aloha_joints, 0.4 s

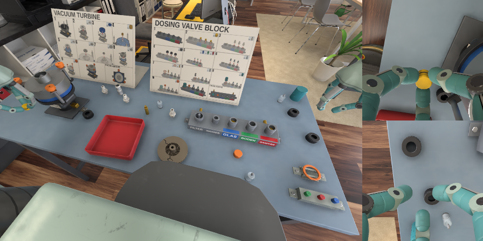R joints 100 51 -90 82 -127 122 109, 542 -364 134, 0 0 -100, 50 87 0, 28, tips 0 -22 146, 19 11 146, -19 11 146. L joints 107 97 -88 99 -143 139 -3, 296 605 132, 0 1 -100, 67 74 1, 14, tips 0 16 146, 12 -7 146, -14 -7 146. Torso joints 298. Base. Head 14 52. Camera 97 20 486, 59 15 -79, 25 -97 0
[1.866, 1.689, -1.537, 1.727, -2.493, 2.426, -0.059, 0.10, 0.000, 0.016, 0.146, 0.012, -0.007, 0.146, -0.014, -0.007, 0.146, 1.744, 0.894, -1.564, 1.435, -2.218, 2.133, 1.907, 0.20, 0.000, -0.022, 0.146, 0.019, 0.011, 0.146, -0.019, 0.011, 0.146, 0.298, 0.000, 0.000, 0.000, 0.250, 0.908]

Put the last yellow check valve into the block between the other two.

[1.880, 1.558, -1.393, 2.097, -2.404, 2.633, 0.335, 0.00, 0.000, 0.007, 0.142, 0.000, 0.000, 0.139, -0.002, -0.001, 0.139, 1.744, 0.891, -1.566, 1.409, -2.222, 2.134, 1.912, 0.20, 0.000, -0.022, 0.147, 0.019, 0.011, 0.146, -0.019, 0.011, 0.146, 0.298, 0.000, 0.000, 0.000, 0.250, 0.908]
